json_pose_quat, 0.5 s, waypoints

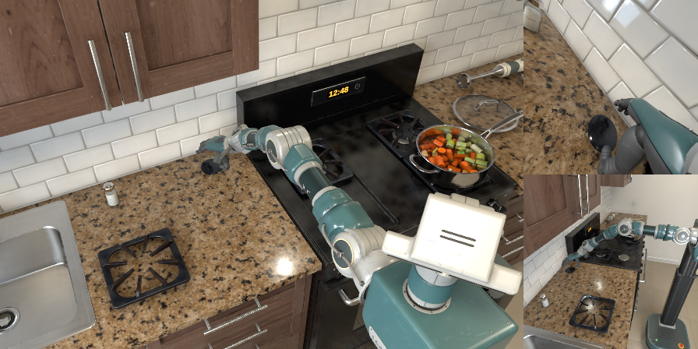R 117 -901 31, 3 -17 -98, 43 -89 17, 90, tips 16 16 107, 23 122 116, 4 120 123, -13 118 117, -21 39 60. Base. Camera 506 276 1166, -31 -65 -70, -90 44 0
{"arm": {"position": [0.117, -0.901, 0.031], "rotation": [0.087, 0.972, 0.220, -0.005], "gripper": 0.090, "thumb": [0.016, 0.016, 0.107], "index": [0.023, 0.122, 0.116], "middle": [0.004, 0.120, 0.123], "ring": [-0.013, 0.118, 0.117], "little": [-0.021, 0.039, 0.060]}, "base": [0.000, 0.000, 0.000]}

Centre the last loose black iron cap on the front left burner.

{"arm": {"position": [0.117, -0.901, 0.022], "rotation": [0.089, 0.973, 0.215, -0.004], "thumb": [0.016, 0.015, 0.108], "middle": [0.004, 0.119, 0.123], "ring": [-0.013, 0.117, 0.118]}, "base": [0.000, 0.000, -0.001]}
